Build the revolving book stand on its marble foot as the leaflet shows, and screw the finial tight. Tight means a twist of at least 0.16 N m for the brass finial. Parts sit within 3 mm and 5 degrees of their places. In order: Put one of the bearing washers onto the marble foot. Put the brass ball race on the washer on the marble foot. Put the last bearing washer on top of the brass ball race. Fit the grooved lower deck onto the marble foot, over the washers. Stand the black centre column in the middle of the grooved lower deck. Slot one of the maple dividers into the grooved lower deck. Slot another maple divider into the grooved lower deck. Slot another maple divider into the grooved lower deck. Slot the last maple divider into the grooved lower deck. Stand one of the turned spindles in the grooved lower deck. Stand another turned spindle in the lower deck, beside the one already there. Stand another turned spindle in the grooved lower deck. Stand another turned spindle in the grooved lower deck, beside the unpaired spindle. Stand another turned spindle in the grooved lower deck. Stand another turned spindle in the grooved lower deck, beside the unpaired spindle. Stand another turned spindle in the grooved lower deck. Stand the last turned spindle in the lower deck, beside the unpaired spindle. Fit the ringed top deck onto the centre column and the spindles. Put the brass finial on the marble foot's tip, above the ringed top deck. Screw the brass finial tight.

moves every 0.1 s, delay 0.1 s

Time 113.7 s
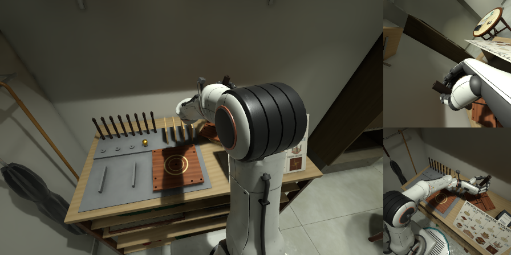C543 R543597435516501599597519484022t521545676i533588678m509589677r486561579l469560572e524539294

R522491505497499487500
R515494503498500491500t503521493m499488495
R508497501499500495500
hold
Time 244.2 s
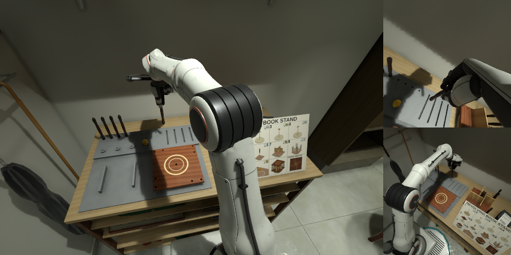C543 R462620428500600501486499599004t522553676i534578678m509579678r486561580l469559572e515545303

R554484498499502500500
R553484497
R553484497500501499500
R552484497500501499500
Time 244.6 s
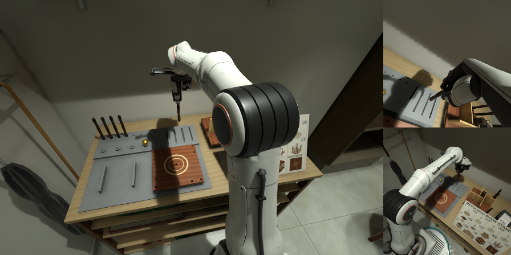C543 R485614427499600501488499599004t522553676i534578678m509579678r486561580l469559572e523540297

R553484498499502499500
R552485498
R553485498
R553486497500501499500
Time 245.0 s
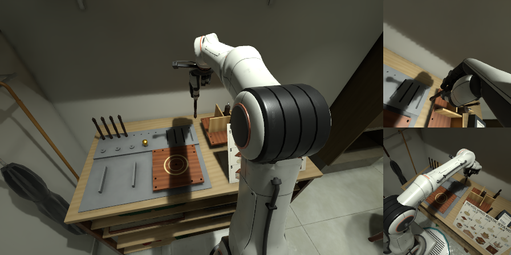C543 R508608427500600500490500599004t522553676i534578678m509579678r486561580l469559572e529538292

R553486497500502500500
R553488497
R553490497500502499500
R553492496
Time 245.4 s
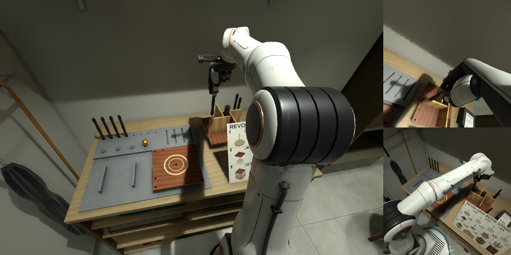C543 R531602426499600501491499600004t522553676i534578678m509579678r486561580l469559572e534537290

R553495496500502499500
R554499495
R552506494499502500500
R548513492
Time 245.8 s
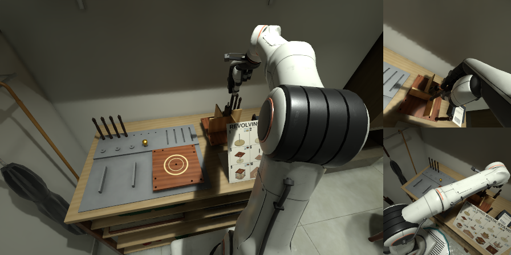C543 R554601425500600501494499600004t522553676i534578678m509579678r486561580l469559572e538538290

R541523490500502499500
R531530488500502499500
R521537486
R512538486500501499500
